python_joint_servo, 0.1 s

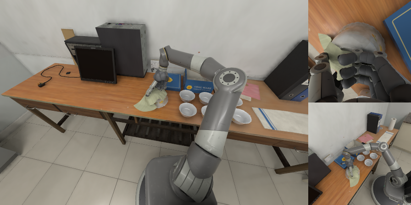R joints 41 53 75 82 -69 102 55, 627 68 816, -14 19 -97, 56 -79 -23, 51, tips 0 -101 172, 30 -27 117, 0 -26 117, -30 -26 117. Torso joints 494. Base. Head -5 48. Camera 17 150 1362, 67 -6 -74, -9 -100 0
arm.servo_j([0.715, 0.925, 1.317, 1.431, -1.202, 1.772, 0.966])
arm.gripper.move(0.051)
arm.move_thumb(0.000, -0.101, 0.172)
arm.move_index(0.030, -0.027, 0.117)
arm.move_middle(0.000, -0.026, 0.117)
arm.move_ring(-0.030, -0.026, 0.117)
torso.move(0.494)
base.move(0.000, 0.000, 0.000)
head.move(-0.089, 0.838)

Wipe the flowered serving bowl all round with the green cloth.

arm.servo_j([0.812, 0.901, 1.351, 1.547, -1.145, 1.603, 1.402])
arm.gripper.move(0.036)
arm.move_thumb(0.000, -0.092, 0.176)
arm.move_index(0.030, -0.026, 0.120)
arm.move_middle(0.000, -0.025, 0.121)
arm.move_ring(-0.030, -0.026, 0.120)
